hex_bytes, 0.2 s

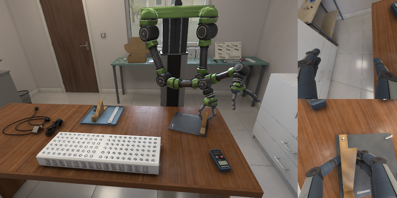R 359 620 913, -33 88 -35, -90 -18 39, 24, tips 0 -22 144, 12 20 146, -12 18 146. L 616 522 926, 27 72 -64, -92 38 4, 126, tips 0 75 145, 12 -74 147, -12 -74 147. Base. Camera 704, -1 45 89, 100 3 0

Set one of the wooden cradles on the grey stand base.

7FA80882280E80A7E7ED2800800800800800800800800800800800800800800800000800800800800800800800800800800800800
